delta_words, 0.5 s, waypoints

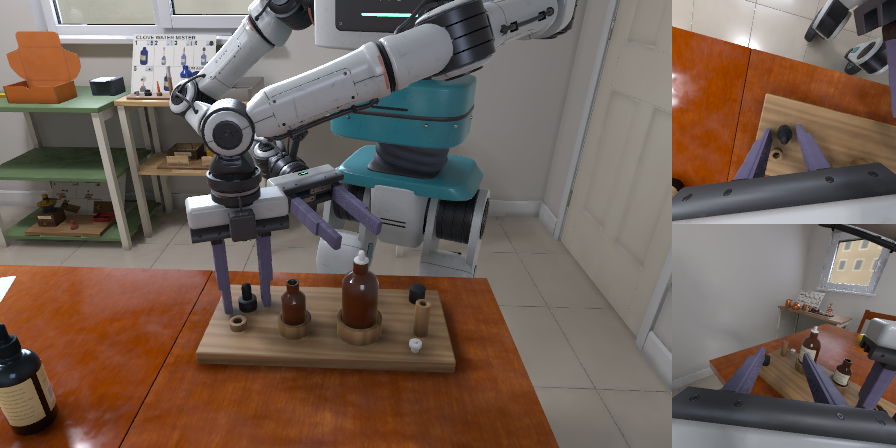R 29 337 637, 58 19 -79, -80 0 -59, 68. L -132 412 564, 0 100 0, 94 0 34, 45. Base. Camera 446, 0 45 89, 100 0 0

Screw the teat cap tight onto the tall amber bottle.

R right 0 L right 1 away 1 close 44 B500500500
